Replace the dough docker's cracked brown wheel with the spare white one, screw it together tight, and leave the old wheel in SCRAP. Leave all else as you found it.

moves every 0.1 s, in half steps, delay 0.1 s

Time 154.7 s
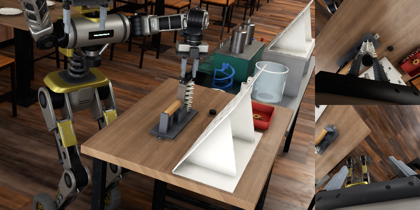C525 R453596580500600500421500439110e399570619 L542645630500600500598500517036e551608699

hold
L500498500500492500500
L500500500500454500500
L500500500500414500500
L500500500500398500500e498488506
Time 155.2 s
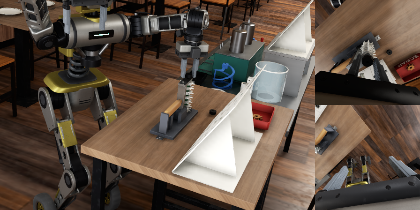C525 R453596580500600500421500439110e399570619 L542645630500600500591500541032e551608700

L500500500500394500500
L500498500500394500500
L500500500499394502500
L500500500497394501500
L500500500500394500500e496486505
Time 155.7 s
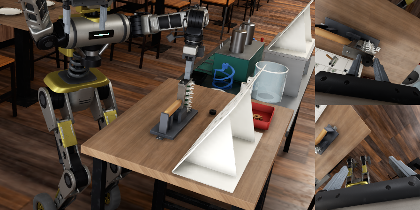C525 R453596580500600500421500439110e399570619 L542645630499600500515500599032e551605700

L500500500500394500500
L500500500500394500500
L500500500500394500500
L500500500500394500500
L500500500500394500500e495484502
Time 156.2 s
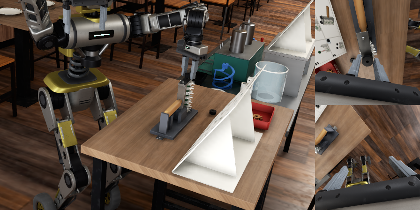C525 R453596580500600500421500439110e399570619 L542645630500600500424500565032e550602701

L500500500500394500500
L500498500500394500500
L500500500500394500500
L500500500500394500500
L500500500500396500500e492482503
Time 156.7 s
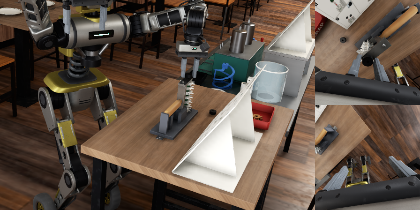C525 R453596580500600500421500439110e399570619 L542645630500600500405500470032e549599702

L500500500500396500500
L500500500500394500500
L500500500500394500500
L500500500500394500500
L500500500500394500500e488480502
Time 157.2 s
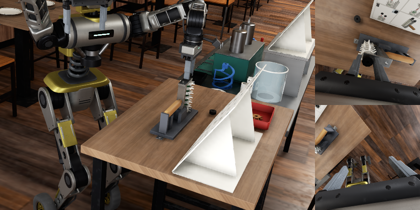C525 R453596580500600500421500439110e399570619 L542645630500600500474500403032e547595702

L500500500500394500500
L500498500500394500500
L500500500500394500500
L500500500500394500500
L498500499500402500500
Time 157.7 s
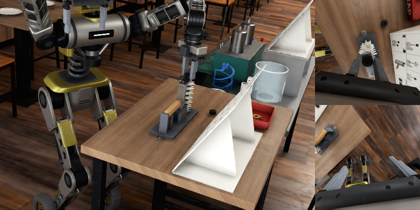C525 R453596580500600500421500439110e399570619 L542645630500600500568500427032e544590702

L500500500500440500500
L500500500500478500500
hold
L500500500500500500481
hold
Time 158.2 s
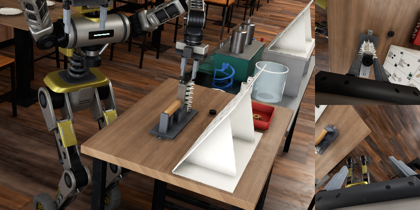C525 R453596580500600500421500439110e399570619 L542645630500600500590500457032e542588702

hold
hold
L500500500500508500500
L500500500500546500500
L500500500500586500500
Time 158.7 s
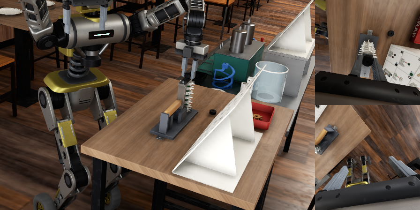C525 R453596580500600500421500439110e399570619 L542645630500600500587500451025e543588702

L500500500500602500500e508512501
L500500500500606500500
L500500500500606500500
L500500500500606500500
L500500500500606500500
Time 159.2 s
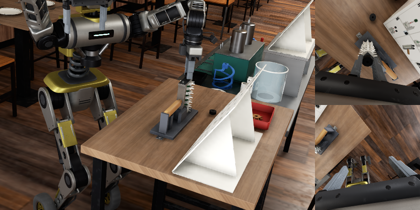C525 R453596580500600500421500439110e399570619 L542645630500600500509500400025e545592702

L500500500500606500500
L500500500500606500500
L500500500500606500500e506510500
L499500502500606500500
L499500502500606500500
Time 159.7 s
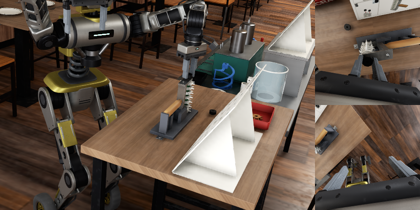C525 R453596580500600500421500439110e399570619 L542645630500600500420500440025e548597702

L500500500500606500500
L500500500500606500500
L500500500500606500500
L500500500500606500500e503508499
L500500500500606500500
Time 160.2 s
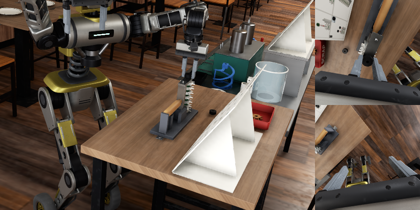C525 R453596580500600500421500439110e399570619 L542645630500600500407500536025e550601701

L500500500500606500500
L500500500500606500500
L500500500500606500500
L500500500500606500500
L500500500500606500500e502506501
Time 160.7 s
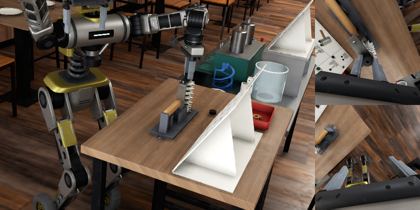C525 R453596580500600500421500439110e399570619 L542645630500600500480500598025e551604701

L500500500500606500500
L500500500500606500500
L500500500500606500500
L500500500500606500500
L497500501500606500500
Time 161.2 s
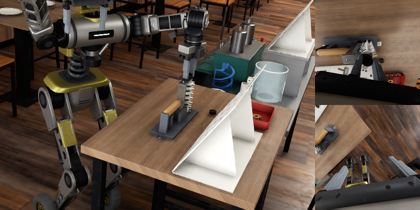C525 R453596580500600500421500439110e399570619 L542645630500600500573500569025e551606700

L499500502500598500510
L500500500500562500507e500500500
hold
hold
L500500500499500502500
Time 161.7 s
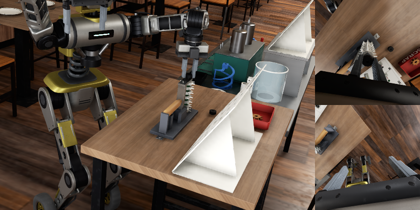C525 R453596580500600500421500439110e399570619 L542645630500600500598500518032e552608700

hold
L500500500500500500500
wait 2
L500500500500456500500
L500500500500410500500
L500500500500394500500
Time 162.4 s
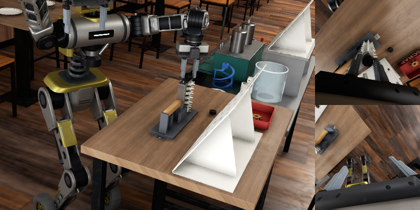C525 R453596580500600500421500439110e399570619 L542645630500600500595500531032e552608700

L500500500500394500500
L500500500500394500500e497486503
L500500500500394500500
L500500500500394500500
L500500500499394502500
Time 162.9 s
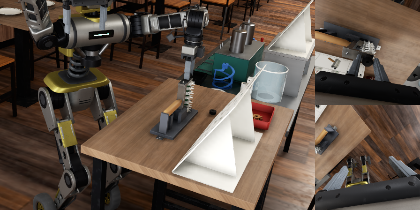C525 R453596580500600500421500439110e399570619 L542645630500600500524500597032e551605700

L500500500499394502500
L500500500500394500500e496484505
L500500500500394500500
L500498500500394500500
L500500500500394500500
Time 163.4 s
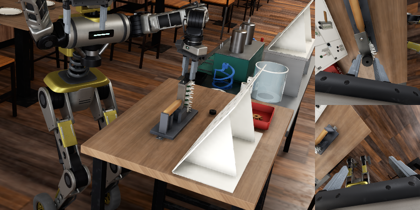C525 R453596580500600500421500439110e399570619 L542645630500600500431500572032e550602701

L500500500500394500500
L500500500500396500500e494484504
L500500500500396500500
L500500500500394500500
L500500500500394500500
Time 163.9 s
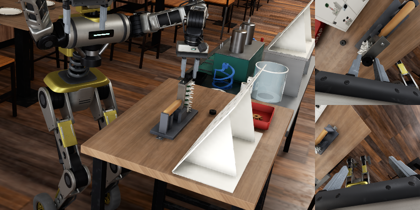C525 R453596580500600500421500439110e399570619 L542645630500600500402500480032e549599702

L500500500500394500500
L500500500500394500500e490482502
L500500500500394500500
L500498500500394500500
L500500500500394500500
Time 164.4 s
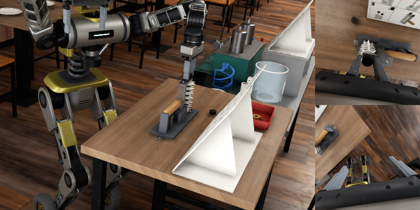C525 R453596580500600500421500439110e399570619 L542646630500600500465500406032e547595702

L500500500500394500500
L500500500500394500500
L498500499500394500500e487478501
L498500499499394502500
L500498500499402502500
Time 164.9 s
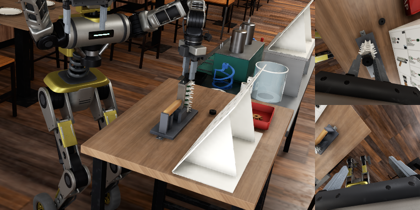C525 R453596580500600500421500439110e399570619 L542646630500600500561500420032e544590702

L502500501500440500500
L500500500500480500500
hold
L500500500500500500481
hold
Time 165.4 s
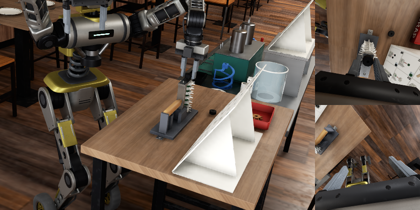C525 R453596580500600500421500439110e399570619 L542645630500600500590500457032e543588702

hold
hold
L500500500500508500500
L500500500500544500500
L500500500500584500500
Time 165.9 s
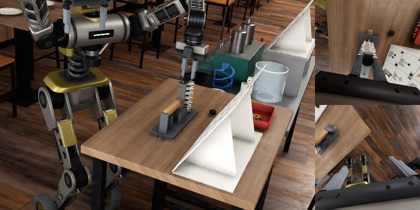C525 R453596580500600500421500439110e399570619 L542645630500600500589500455025e543588702

L500500500500602500500
L500500500500606500500
L500500500498606499500
L500500500498606499500e506512500
L500500500498606499500
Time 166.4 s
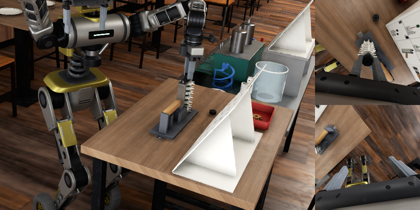C525 R453596580500600500421500439110e399570619 L542645630500600500519500402026e546593702

L500500500498606499500
L500500500498606499500
L500500500497606501500
L500500500499606502500
L500500500499606502500e506510500
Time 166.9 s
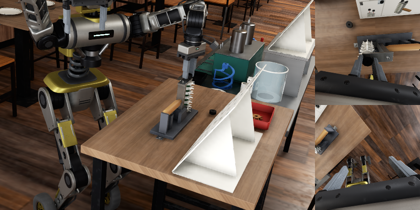C525 R453596580500600500421500439110e399570619 L542645630500600501427500432026e548597702

L500500500497606501500
L500500500497606501500
L500500500499606502500
L498500499500606500500
L498500499499606502500
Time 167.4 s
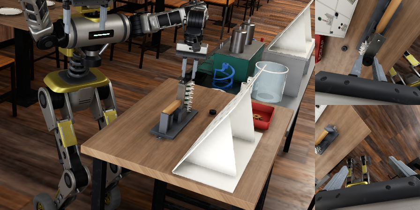C525 R453596580500600500421500439110e399570619 L542646630500600500403500526026e550601701

L500500500499606502500e503508499
L500500500500606500500
L500500500500606500500
L500500500500606500500
L500500500500606500500
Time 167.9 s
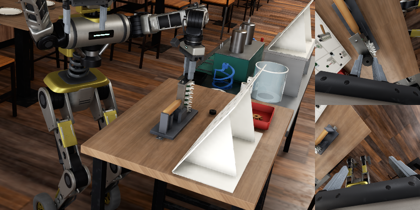C525 R453596580500600500421500439110e399570619 L542646630500600500470500595025e551604701

L500500500500606500500
L500500500500606500500e502504496
L500500500500606500500
L499500502500606500500
L499500502500606500500
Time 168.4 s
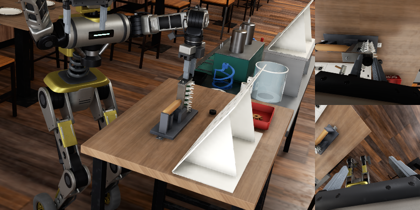C525 R453596580500600500421500439110e399570619 L542646630500600500565500576025e551606700

L500500500500600500510
L500500500500562500507
L500500500500522500500
hold
hold
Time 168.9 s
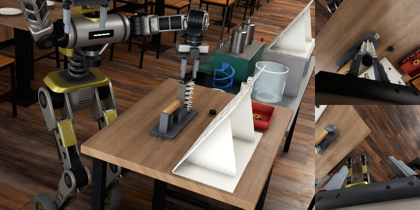C525 R453596580500600500421500439110e399570619 L542646630500600500598500518032e552608700

hold
hold
L500500500500454500500
L500500500500410500500e497486503
L500500500500396500500
L500500500500394500500
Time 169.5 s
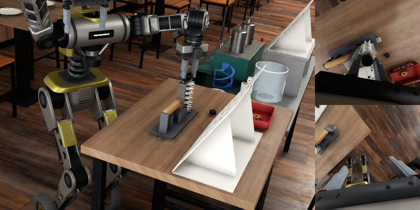C525 R453596580500600500421500439110e399570619 L542646630500600500582500558033e552607700

L498500499500394500500
L500500500500394500500
L500500500499394502500
L500500500499394502500e497486503
L500500500500394500500
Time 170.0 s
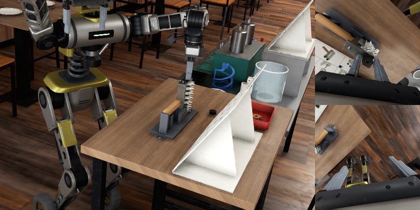C525 R453596580500600500421500439110e399570619 L542646630500600500495500600033e551605700

L500500500500394500500
L500500500500394500500
L500500500500394500500
L500500500500394500500
L500500500500394500500e494484504
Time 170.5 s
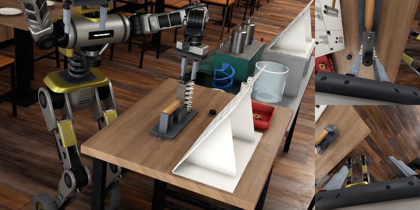C525 R453596580500600500421500439110e399570619 L542646630500600500413500549033e550602701

L500500500500394500500
L500500500500394500500
L500500500500394500500
L500498500500394500500
L500500500500394500500e492482503
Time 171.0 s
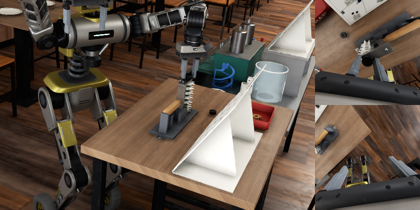C525 R453596580500600500421500439110e399570619 L542646630500600500413500452033e549599702

L500500500500394500500
L500500500500394500500
L500500500500394500500
L500500500500394500500
L500500500500396500500e488480502
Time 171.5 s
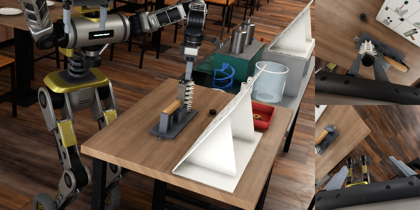C525 R453596580500600500421500439110e399570619 L542646630500600500495500400033e547595702

L500500500500396500500
L498500499500394500500
L500500500500394500500
L500498500500402500500
L500500500500438500500
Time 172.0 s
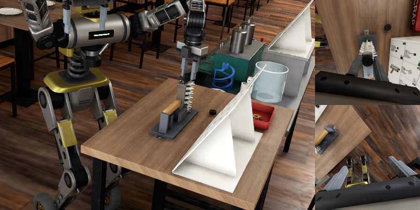C525 R453596580500600500421500439110e399570619 L542646630500600500581500441033e544590702

L500500500
hold
L500500500499500502481
hold
L500500500500500500500
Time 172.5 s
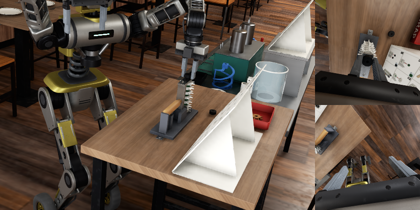C525 R453596580500600500421500439110e399570619 L542646630499600500590500457027e543589702

hold
L500500500500508500500
L500500500500546500500
L500500500500586500500
L500500500500602500500
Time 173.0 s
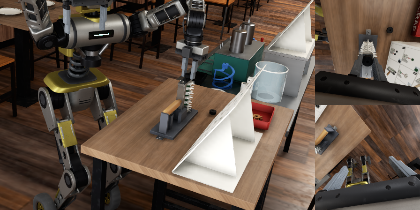C525 R453596580500600500421500439110e399570619 L542646630500600500577500437026e544590702

L500500500500604500500e508512501
L500500500498606499500
L500500500498606499500
L500500500500606500500
L500500500500606500500
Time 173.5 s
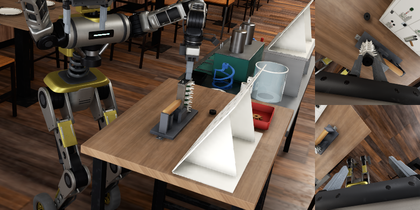C525 R453596580500600500421500439110e399570619 L542646630500600500489500401026e546594702

L500500500498606499500
L500500500498606499500
L500500500500606500500e504510500
L500500500499606502500
L500500500499606502500
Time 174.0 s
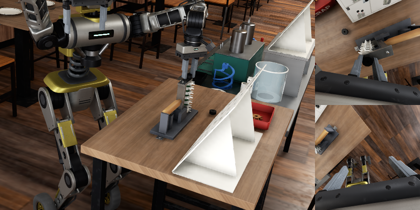C525 R453596580500600500421500439110e399570619 L542646630500600500410500457026e548598702

L500500500500606500500
L498500499500606500500
L498500499499606502500e504508502
L500500500499606502500
L500500500500606500500
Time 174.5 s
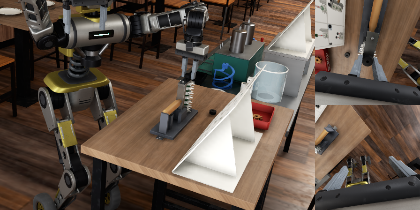C525 R453596580500600500421500439110e399570619 L542646630500600500415500553026e550601701

L500500500500606500500
L499500502500606500500
L499500502500606500500
L500500500500606500500
L500500500500606500500e501504498
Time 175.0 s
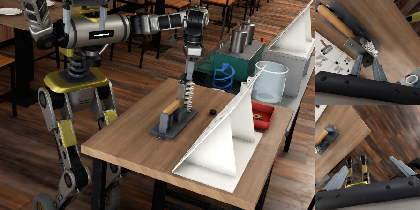C525 R453596580500600500421500439110e399570619 L542646630500600500500500600026e551605701

L500500500500606500500
L500500500500606500500
L500500500500606500500
L500500500500606500500
L500500500500600500510
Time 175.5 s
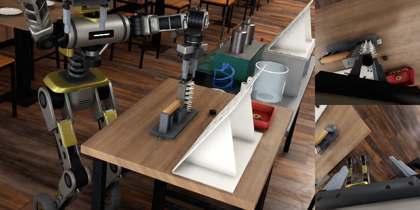C525 R453596580500600500421500439110e399570619 L542646630500600500585500553026e552607700

L500500500500562500506
hold
L500500500500502500500
hold
hold
L500500500500454500500
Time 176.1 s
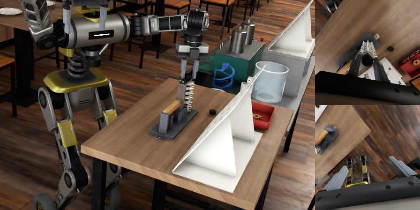C525 R453596580500600500421500439110e399570619 L542646630500600500598500518032e552609699

L500500500500408500500e498486506
L500500500500392500500
L500500500500390500500
L500500500500390500500
L500500500500390500500
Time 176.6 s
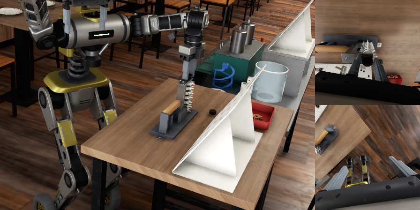C525 R453596580500600500421500439110e399570619 L542646630500600500550500587032e551606700

L500500500500390500500
L500500500500390500500e496486505
L500500500500390500500
L500498500500390500500
L500500500500390500500
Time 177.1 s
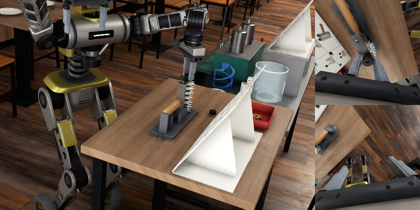C525 R453596580500600500421500439110e399570619 L542646630500600500450500587032e550604701

L500500500500390500500
L498500499498390499500e496484505
L498500499498390499500
L500500500500390500500
L500500500499390502500
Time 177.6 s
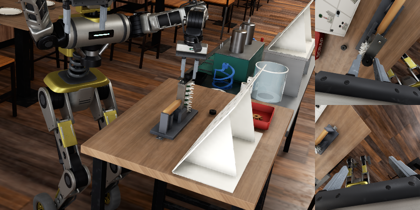C525 R453596580500600500421500439110e399570619 L542646630500600500400500500032e549600701

L500500500500390500500
L499500502500390500500e492480503
L500500500500390500500
L500498500500390500500
L500500500500390500500
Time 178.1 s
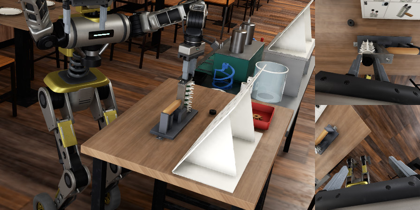C525 R453596580500600500421500439110e399570619 L542646630500600500451500413032e548596702

L500500500500396500500
L500500500500426500500
L500500500499458502500
L500500500499482502500
hold
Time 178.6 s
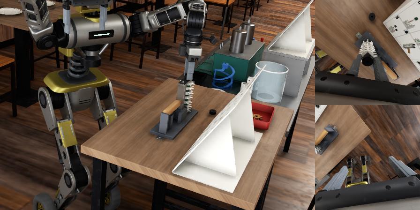C525 R453596580500600500421500439110e399570619 L542646630500600500518500402032e546594702

hold
L500500500501494498500
L500500500500488500481
L500500500500492500500
hold
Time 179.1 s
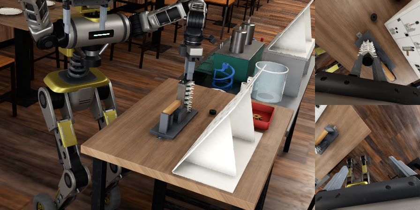C525 R453596580500600500421500439110e399570619 L542646630500600500524500403026e546594702

hold
L502500501500508500500
L500500500500544500500e500500500
L500500500500582500500
L500500500500600500500
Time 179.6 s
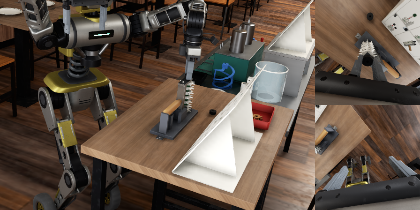C525 R453596580500600500421500439110e399570619 L542646630500600500501500400026e546594702

L502500501500604500500
L500500500500604500500
L500500500500602500500
L500500500500602500500
L500500500500604500500e504508502
